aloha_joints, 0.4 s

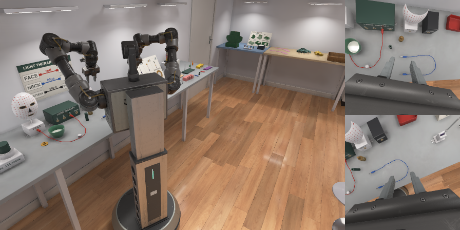R joints 138 25 -114 109 -66 18 -21, 548 -167 366, 39 7 -92, 26 -97 3, 42. L joints 140 22 -113 118 -71 16 19, 510 172 348, 39 6 -92, 27 -96 5, 42. Torso joints 743. Base. Camera -1083 376 909, 76 -43 -49, -49 -87 1
[2.439, 0.383, -1.979, 2.054, -1.234, 0.288, 0.323, 0.38, 2.416, 0.435, -1.996, 1.906, -1.148, 0.316, -0.363, 0.38, 0.743, 0.000, 0.000, 0.000]

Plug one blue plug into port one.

[2.363, 0.232, -1.959, 2.011, -1.240, 0.334, 0.724, 0.38, 2.321, 0.349, -2.005, 1.749, -1.064, 0.384, -0.678, 0.38, 0.742, 0.000, 0.000, 0.000]
